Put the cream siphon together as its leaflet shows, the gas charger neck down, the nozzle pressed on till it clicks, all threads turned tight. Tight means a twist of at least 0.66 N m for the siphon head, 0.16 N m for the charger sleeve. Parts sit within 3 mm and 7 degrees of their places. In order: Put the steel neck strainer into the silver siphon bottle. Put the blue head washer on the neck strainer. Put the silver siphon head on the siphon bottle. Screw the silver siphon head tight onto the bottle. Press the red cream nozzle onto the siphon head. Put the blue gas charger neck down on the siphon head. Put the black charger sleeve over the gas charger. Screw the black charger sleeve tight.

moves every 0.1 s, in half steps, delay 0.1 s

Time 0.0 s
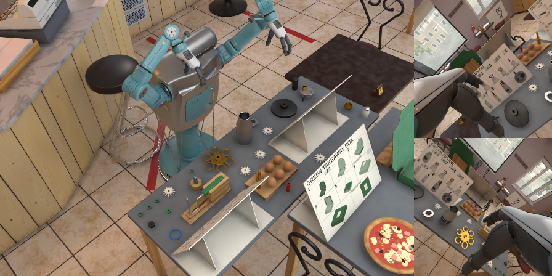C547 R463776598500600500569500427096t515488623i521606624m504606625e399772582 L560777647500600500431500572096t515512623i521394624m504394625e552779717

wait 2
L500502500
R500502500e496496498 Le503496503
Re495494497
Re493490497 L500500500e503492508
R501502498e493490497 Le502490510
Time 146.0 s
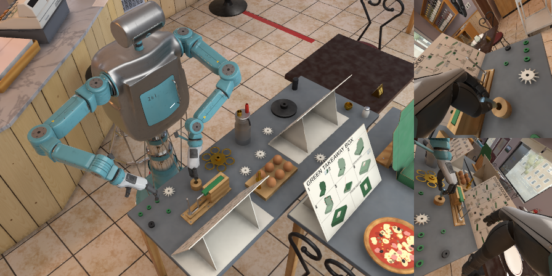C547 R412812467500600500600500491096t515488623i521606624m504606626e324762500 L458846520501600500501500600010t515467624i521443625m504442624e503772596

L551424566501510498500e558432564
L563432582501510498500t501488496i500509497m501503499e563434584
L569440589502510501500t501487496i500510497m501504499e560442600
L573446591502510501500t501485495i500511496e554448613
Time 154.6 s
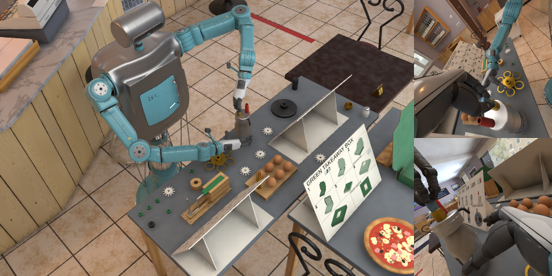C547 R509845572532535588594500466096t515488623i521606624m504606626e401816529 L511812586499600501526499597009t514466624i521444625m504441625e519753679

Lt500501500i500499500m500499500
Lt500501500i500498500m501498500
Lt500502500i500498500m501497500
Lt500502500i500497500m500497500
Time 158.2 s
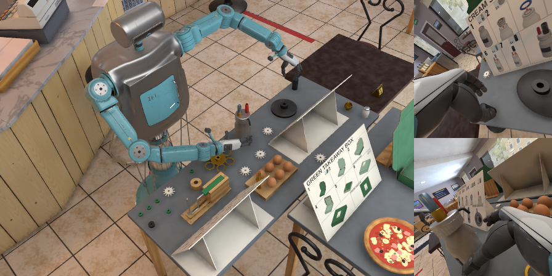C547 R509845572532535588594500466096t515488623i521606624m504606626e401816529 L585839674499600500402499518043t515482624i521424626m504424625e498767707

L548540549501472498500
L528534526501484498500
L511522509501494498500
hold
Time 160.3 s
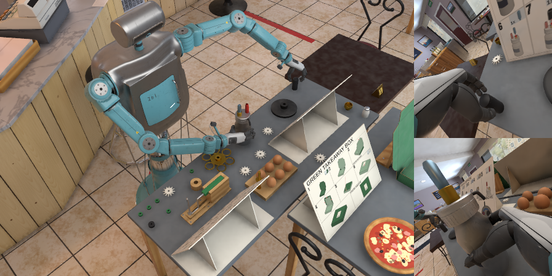C547 R515851588532534588594500466084t515498626i521595626m504599626e409816541 L594855683500600500400500500043t515482624i521424626m504424625e512765692

Ri500504499
Rt500498500
hold
hold
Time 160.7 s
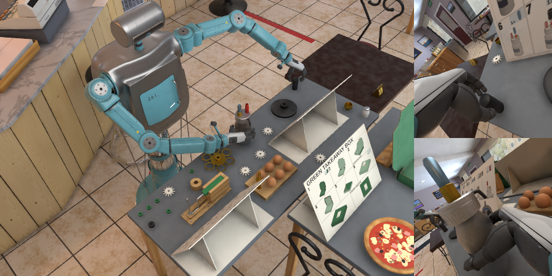C547 R515851588532535588594500466091t515494624i521599625m504600626e409816541 L594856683500600500400500500043t515482624i521424626m504424625e511766692

Rt500505500i500495500m500496500 Lt500494500i500506500m500504500
Rt500504500
Rt500503500i500495500m500495500 Li500506500m500504500
Rt500503500i500495500m500495500 Lt500496500i500506500m500504500
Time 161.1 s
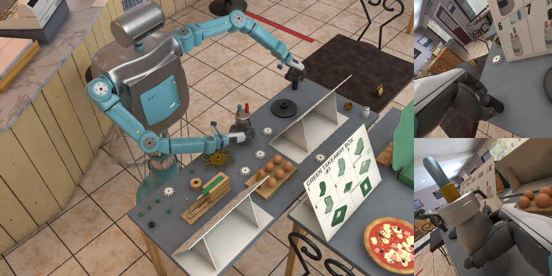C547 R515851588532535588594500466083t515498625i521595625m504597625e409816541 L594856683500600500400500500036t515478624i521428626m505427625e511766692

Rt500504500i500495500m500495500 Lt500496500i500506500m500504500
Ri500495500m500495500 Li500506500m500504500
Rt500501500i500501500m499500500 Lt500501500i500501499m500504500
R500500500t500510501i500492501m500497500 Li500500499m500504500
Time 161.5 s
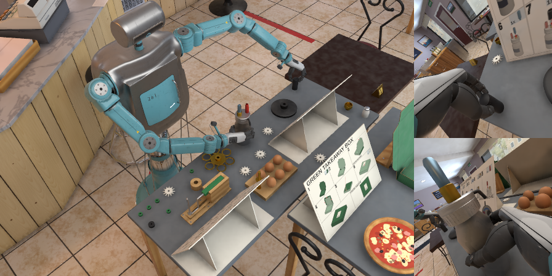C547 R515851588532535588594500466076t515501625i521591625m504592626e409816541 L594856683500600500400500500028t515476625i521433626m505432625e511766692

Rt501524500i500484500m500492499 Lm500504500
Rt502534498i499477499m500488499 Lm500505500
Lt501492498i499504499m500501499
Rt501533496i499477498m500488499 Lt502481495i499510497m500503498
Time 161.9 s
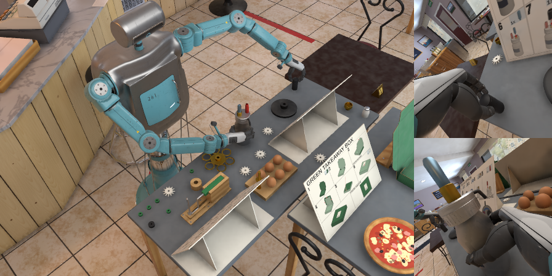C547 R515851588532535588594500466073t515503625i521590626m504591625e410816542 L594855683500600500400500500029t515478625i522433625m505435625e511766692

Lt502474493i499514496m500505497
Lt502477494m500507497
Lt501479494
Re503494493
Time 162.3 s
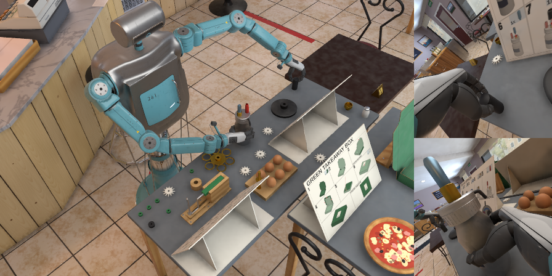C547 R515851588532535588594500466071t515503625i521589625m504591625e409816542 L594856683500600500400500500024t515473624i521434625m504435625e511766692

hold
hold
hold
L500476500
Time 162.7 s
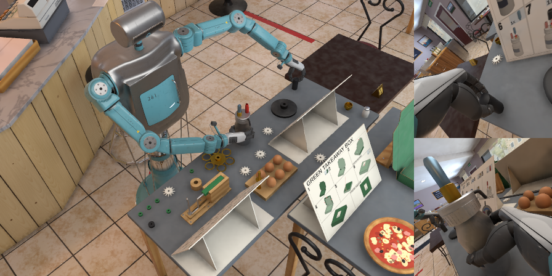C547 R515851588532535588594500466071t515503624i521589625m504591625e410815541 L594855683500600500400500500024t515474624i521434625m504435625e511766692

L499446497500498500500
L493416492500494500500
L483400479499490502500
R500500500 L463404456501488503500t502478493i499516495m500508497
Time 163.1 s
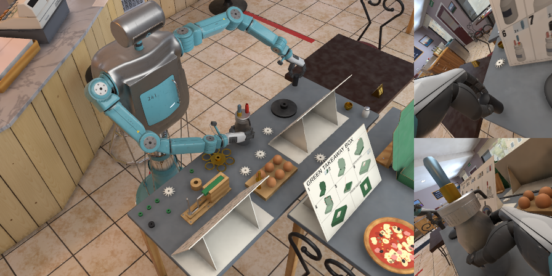C547 R515851588532535588594500466071t515503624i521589625m504591625e410815541 L593846682500600500400500498024t515474624i521434625m504435625e507763698

L443418432502486501500t502475492i499518494m500509497
L430434417500486500500t502472490i499520493m500510496
L425444410500488500500t503470489
L422450407499488502500t503470489m501510496
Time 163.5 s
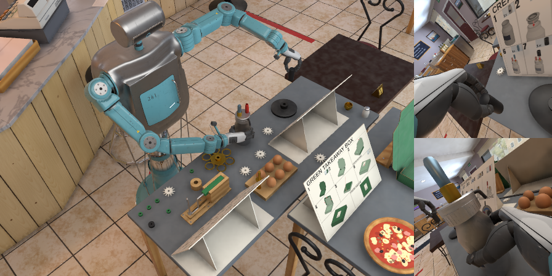C547 R515851588532535588594500466071t515503624i521589625m504591625e410815541 L583828670500600500401500489024t514474624i520434625m504435625e499762706

L423454405499488502500i500520493
L421456404501488503500
L420456406501488503500
L420454406501488503500
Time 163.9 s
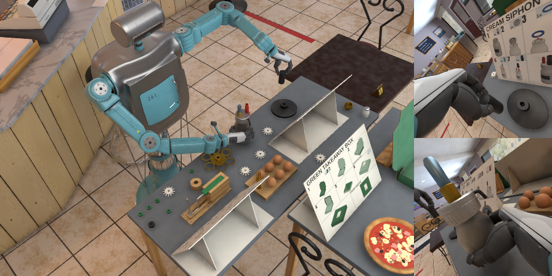C547 R515851588532535588594500466071t515503624i521589625m504591625e410815541 L568818651501600500402501480024t514473624i521434625m504435625e500761706

L420456406500488504500
L419456403500488504500
L419456403501488503500
L419456403501488503500
